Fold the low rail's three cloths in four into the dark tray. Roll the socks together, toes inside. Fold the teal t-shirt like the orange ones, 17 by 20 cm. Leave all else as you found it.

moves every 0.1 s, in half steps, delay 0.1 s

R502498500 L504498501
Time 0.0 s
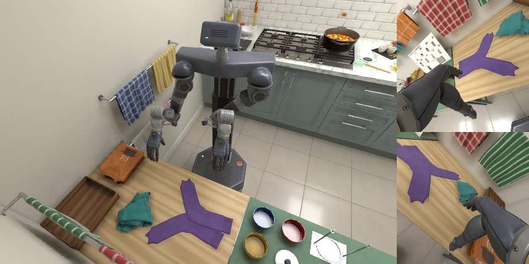C549 R428736422500600500472500404096t515488623i521606624m504606625r487607622l472604602e440740500 L511723397500600500527500596096t515512623i521394624m504394625r487393622l472396602e518725476

R505482503495504503500 L512484501494496500500
R509454506490508506500 L527462499481490501500
R510438509486512507500 L536448497475486502500
R511434507486512507500 L538446497475484502500
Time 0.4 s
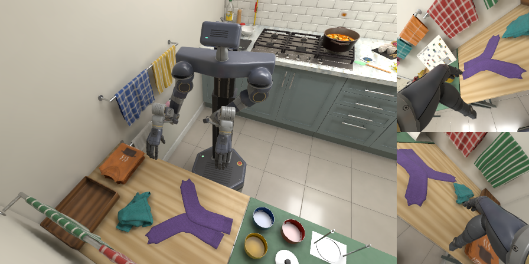C549 R429730422497600495469495405096t515488623i521606624m504606625r487607622l472604602e438739499 L514718396500600491523509597096t515512623i521394624m504394625r487393622l472396602e518725476

R511434507486512507500 L538448495475484502500
R511436507486512507500 L538448495475484502500
R511436507486514507500 L538448495475484502500e501502502
R513436507486514507500 L538446495473486501500e501502502
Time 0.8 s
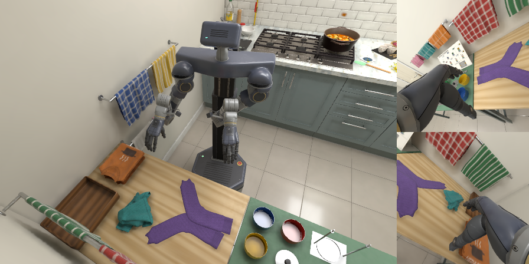C549 R431715423491598484460482410096t515488623i521606624m504606625r487607622l472604602e430735494 L522706394501596472510528595096t515512623i521394624m504394625r487393622l472396602e519726476

R513436507485512509500 L536446497473486501500
R511434505485512509500e433438462 L536448497475484502500
R511434505486512507500e396394486 L538448495474484504500
R511436507486512507500e385358506 L538448495475484502500
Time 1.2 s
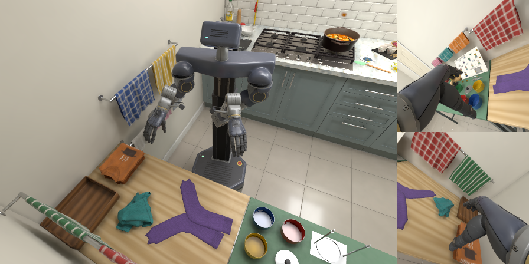C549 R433701424483595474453469417096t515488623i521606624m504606625r487607622l472604602e418725485 L530694392504588453499547588096t515512623i521394624m504394625r487393622l472396602e520727476

R510438509486512507500e402340510 L536450495475484502500
R510436509486512507500e431338505 L536450495473484501500
R511452505489510503500e460382502 L530462497479490501500
R508478502 L515484500492496500500
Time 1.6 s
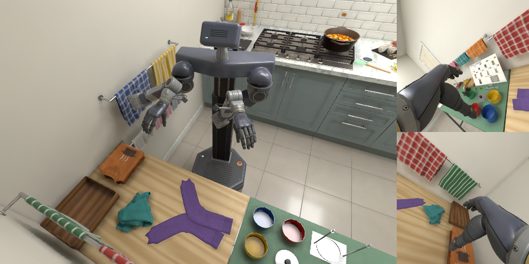C549 R434687425475591466447458426096t515488623i521606624m504606625r487607622l472604602e397691485 L538682390510578438489563577096t515512623i521394624m504394625r487393622l472396602e521728474

hold
R500498500500500500500
hold
hold
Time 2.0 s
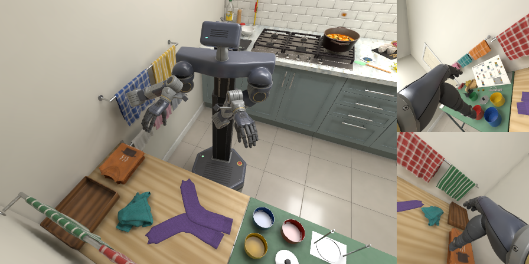C549 R434686425475591466446458427096t515488623i521606624m504606625r487607622l472604602e395685486 L538681390510577436488564576096t515512623i521394624m504394625r487393622l472396602e521728474

R505498503
R507496504e498488501 L508500502
hold
R504498501 L503498503
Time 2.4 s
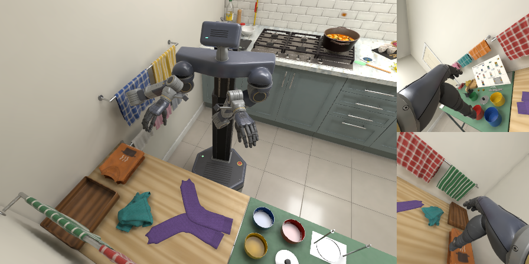C549 R435686425475591466447458427096t515488623i521606624m504606625r487607622l472604602e395684485 L539681390510577436488564576096t515512623i521394624m504394625r487393622l472396602e521728474

hold
hold
R514530493502490500500e495496534
R524556486504482499500e495500552 L504500501
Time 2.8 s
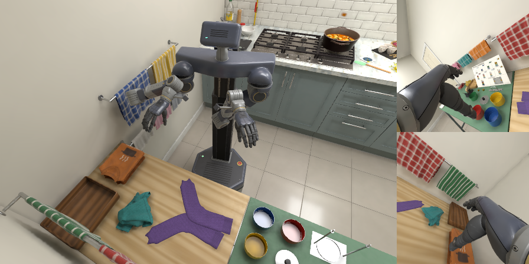C549 R435686425476591465447458426096t515488623i521606624m504606625r487607622l472604602e395683485 L539681390510577437488564576096t515512623i521394624m504394625r487393622l472396602e521728474

R516540494502488499500e499508537
R508512500e498504514
R504500501e499502504
hold
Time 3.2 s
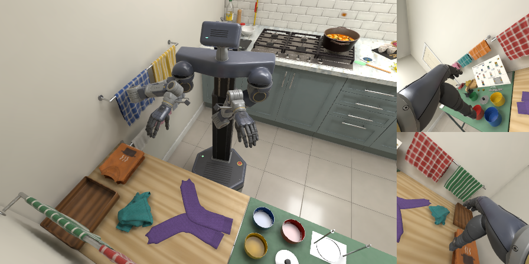C549 R438694423479591465453459422096t515488623i521606624m504606625r487607622l472604602e394684493 L539681390510577437488564576096t515512623i521394624m504394625r487393622l472396602e521728474

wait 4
R503500503
hold
hold
hold
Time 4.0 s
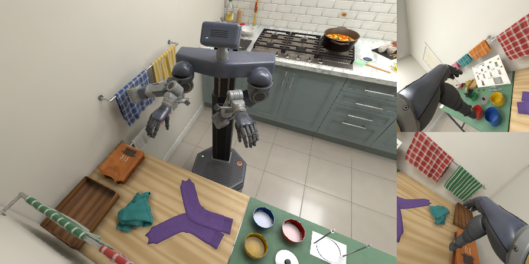C549 R438694423479591465453459422096t515488623i521606624m504606625r487607622l472604602e394684493 L539681390510577437488564576096t515512623i521394624m504394625r487393622l472396602e520728474

hold
L504498501
L504494499498500501500
L505492497496500501500e508506485
L505488495494500500500e510508478
L506486491494500500500e508508475
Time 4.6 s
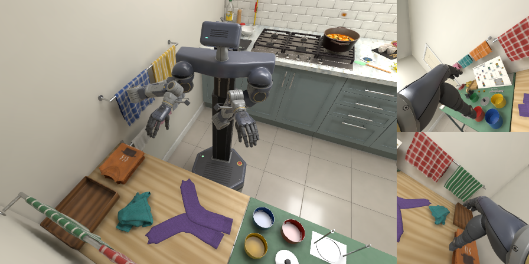C549 R437694423479591465453459422096t515488623i521606624m504606625r487607622l472604602e394684493 L539680389510575435488566574096t515512623i521394624m504394625r487393622l472396602e521728472

L507484489492502500500e509508471
L507484489490502499500e515510467
L507482489490502499500e518512463
R502498500 L507480489490502498500e522512460
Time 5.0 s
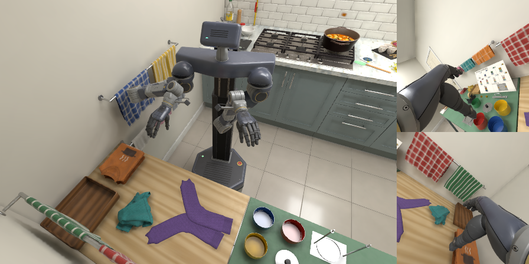C549 R438694423479591465453459422096t515488623i521606624m504606625r487607622l472604602e394684493 L540676387510571430489571570096t515512623i521394624m504394625r487393622l472396602e523730466

L509480488490502498500e525514459
L509484488488504497500e531514458
L507486487489504495500e535516459
L505488487492504492500e539514458
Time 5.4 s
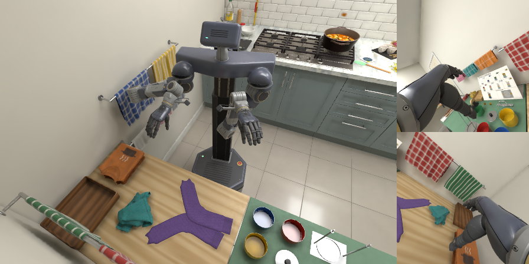C549 R437694423479591465453459422096t515488623i521606624m504606625r487607622l472604602e394684493 L541672383510565424493576564096t515512623i521394624m504394625r487393622l472396602e529733457

L505492487492504492500e545514462
L507498487494506490500e550516465
L507504487497506489500e553514470
L507510487499506489500e556514475
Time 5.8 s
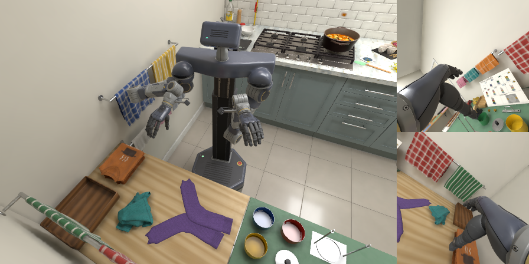C549 R437694423479591465453459422096t515488623i521606624m504606625r487607622l472604602e394684493 L542671380512560421501579561096t515512623i521394624m504394625r487393622l472396602e538736449

L505518487501508488500e559514480
L507526489505508489500e559514486
L506532491507508489500e559512494
L508538492511508490500e558512500
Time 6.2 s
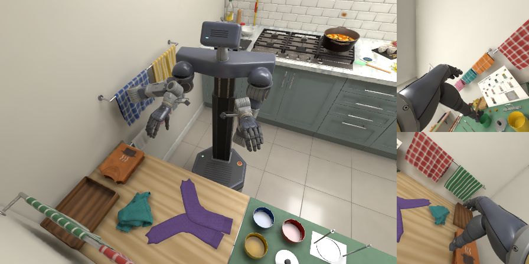C549 R437694423479591465453459422096t515488623i521606624m504606625r487607622l472604602e394684493 L543676377513561422511577562096t515512623i521394624m504394625r487393622l472396602e551739444

L510544494513508491500e554510506
L509548496515508491500e553510511
L510552501516508494500e548510514
L512554503517508496500e545508520
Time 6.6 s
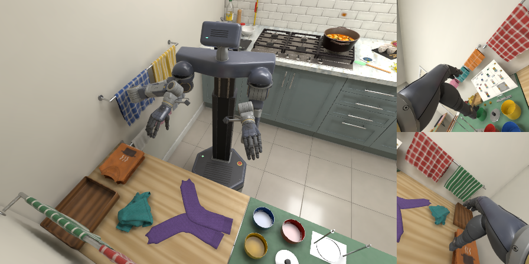C549 R438694423479591465453459422096t515488623i521606624m504606625r487607622l472604602e394684493 L544686376513568428521569569096t515512623i521394624m504394625r487393622l472396602e563742446

L511556505519506499500e539506524
L508556508521506499500e532506527
L507554512522506502500e526506527
L506552516522506503500e524506527
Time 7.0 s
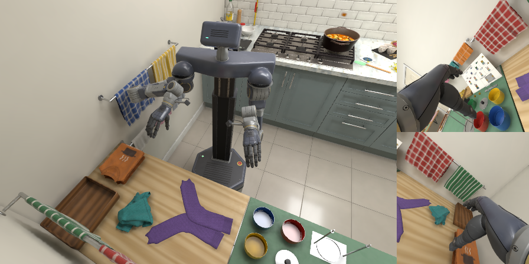C549 R438694423479591466453459422096t515488623i521606624m504606625r487607622l472604602e394684493 L546699377510578438525558577096t515512623i521394624m504394625r487393622l472396602e572743451

L506548518519506505500e519506530
L504544517519506507500e513504528
L501540519517506506500e510504525
L499536518516504508500e506504524
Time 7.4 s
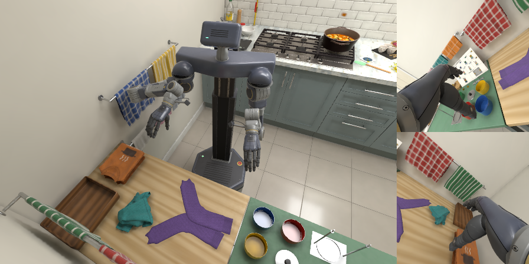C549 R438694423479591465453459422096t515488623i521606624m504606625r487607622l472604602e394684493 L546710381504587450527547584096t515512623i521394624m504394625r487393622l472396602e576744458

L499530518515504508500e505502520
L497526518515504508500e503500519
L498522516512502509500e500500516
L497518514510502509500e498502514
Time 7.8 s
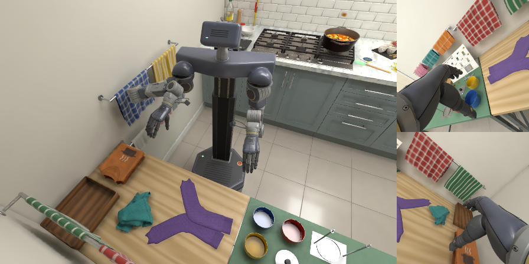C549 R438694423479591466453459422096t515488623i521606624m504606625r487607622l472604602e394684493 L545717385497592460527539588096t515512623i521394624m504394625r487393622l472396602e577745464

L497514514509502506500e499502510
L497510512507502506500e500500508
L498508508505502505500
L500504506
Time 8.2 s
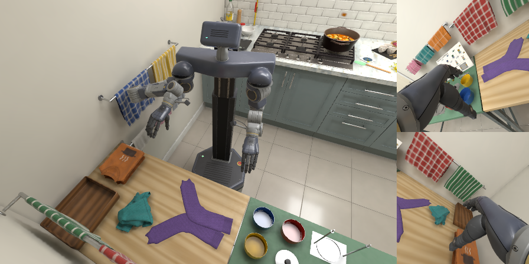C549 R438694423479591466453459422096t515488623i521606624m504606625r487607622l472604602e394684493 L544720388492594466526535590096t515512623i521394624m504394625r487393622l472396602e577745467

L501502504502500500500
hold
hold
hold
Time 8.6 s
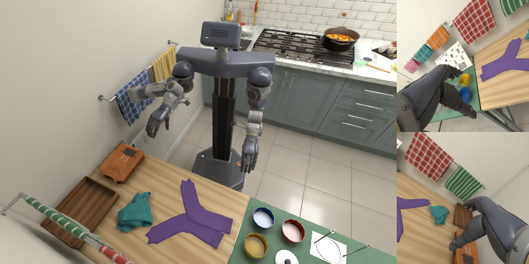C549 R438694423479591466453459422096t515488623i521606624m504606625r487607622l472604602e394684493 L543721388491594467526534590096t515512623i521394624m504394625r487393622l472396602e576745467

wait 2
L500498502
hold
L501500502
hold
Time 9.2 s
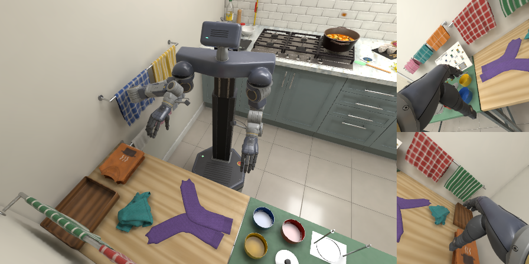C549 R438694423479591466453459422096t515488623i521606624m504606625r487607622l472604602e394684493 L543721388491594467526534590096t515512623i521394624m504394625r487393622l472396602e577745467

hold
R501500502
R502506499500498500500
R504520493502496499500
R503536486504492499500
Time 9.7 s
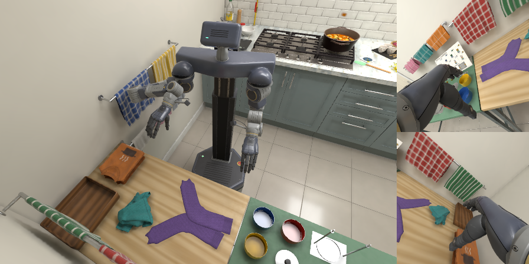C549 R438695423479591466453460421096t515488623i521606624m504606625r487607622l472604602e394685494 L543721388491594467526534590096t515512623i521394624m504394625r487393622l472396602e576745467

R506550483504488499500
R513560483505486497500
R520564485505482497500
R528564487502480499500e518548534
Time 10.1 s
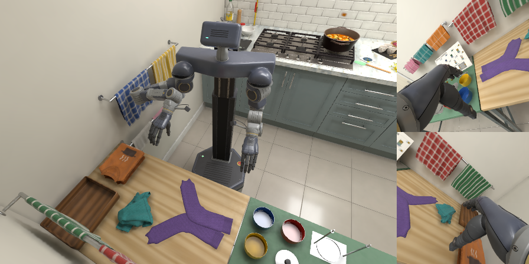C549 R439706419483593468459464416096t515488623i521606624m504606625r487607622l472604602e396692499 L543721388491594467526534590096t515512623i521394624m504394625r487393622l472396602e576745467

R532558489502480499500e520548528
R531546493500484498500e517540523
R523532498500488498500e512524518
R515516500500492498500
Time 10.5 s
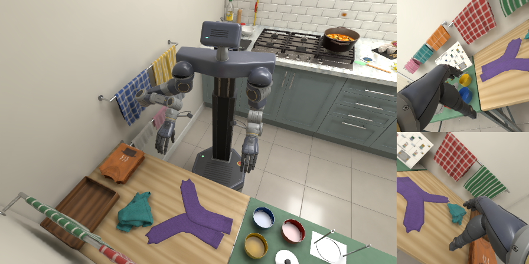C549 R446719416489594468471466411096t515488623i521606624m504606625r487607622l472604602e400702505 L543721389491594467526534590096t515512623i521394624m504394625r487393622l472396602e576745467

hold
R501500502
hold
hold
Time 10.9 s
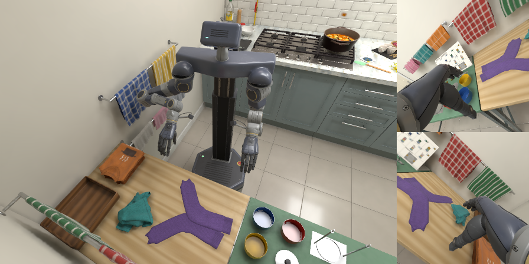C549 R447721416491594467474466409096t515488623i521606624m504606625r487607622l472604602e401703506 L543721388491594467526534590096t515512623i521394624m504394625r487393622l472396602e576745467

hold
B500500496
B499501490
B498502483
B497502477
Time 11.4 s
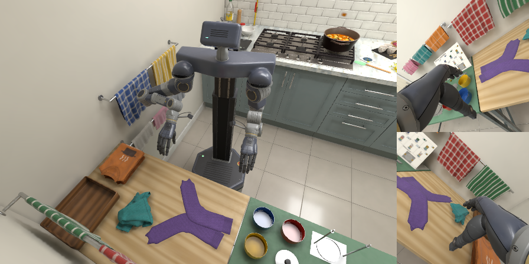C549 R446721418490594468472466410096t515488623i521606624m504606625r487607622l472604602e401703508 L541721388490594467528534590096t515512623i521394624m504394625r487393622l472396602e576745467

B497502472
B496503466
B495504460
B495504455
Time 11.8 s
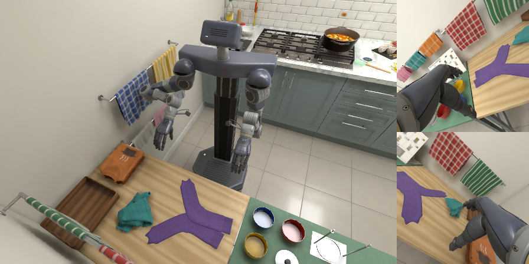C549 R440721427487594469464466413096t515488623i521606624m504606625r487607622l472604602e404703520 L532721388487594468536534587096t515512623i521394624m504394625r487393622l472396602e574745463

B495505450
B494505445
B493505441
B493506437
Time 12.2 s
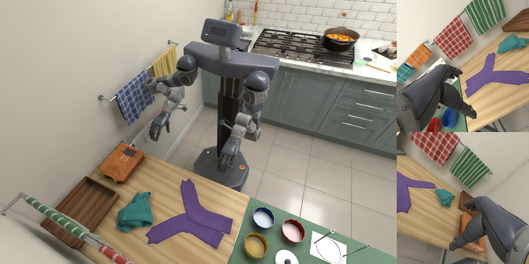C549 R431721443482594471450466420096t515488623i521606624m504606625r487607622l472604602e410703540 L516721390482594471550534580096t515512623i521394624m504394625r487393622l472396602e570745458

B493507433
B492507429
B492507426
B491507424
